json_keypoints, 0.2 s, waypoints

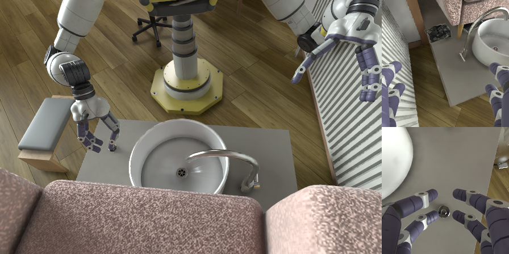R 717 -421 92, 47 6 -88, 12 -99 0, 34, tips 29 -30 234, 29 30 235, -29 30 235, -29 -30 235. L 743 489 376, 65 -36 -67, -51 -86 -4, 202, tips 29 117 235, 29 -117 234, -29 -117 234, -29 117 234. Camera 1231 -26 982, -53 1 -85, 9 99 -4
{"right": {"points": [660.8, -428.4, 197.4, 713.6, -394.5, 91.7, 720.1, -448.0, 91.5], "thumb": [29.5, -29.6, 234.3], "index": [29.5, 29.9, 234.6], "middle": [-29.5, 29.9, 234.6], "ring": [-29.5, -29.9, 234.6]}, "left": {"points": [664.4, 532.1, 456.1, 686.2, 394.0, 371.6, 799.2, 584.5, 380.2], "thumb": [29.5, 116.9, 234.5], "index": [29.5, -116.9, 234.5], "middle": [-29.5, -116.9, 234.5], "ring": [-29.5, 116.9, 234.5]}}

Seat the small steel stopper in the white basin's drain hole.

{"right": {"points": [661.5, -427.3, 193.4, 714.3, -393.2, 87.7, 720.9, -446.9, 87.5], "thumb": [29.5, -29.6, 235.0], "index": [29.5, 29.4, 234.7], "middle": [-29.5, 29.4, 234.7], "ring": [-29.5, -29.4, 234.7]}}
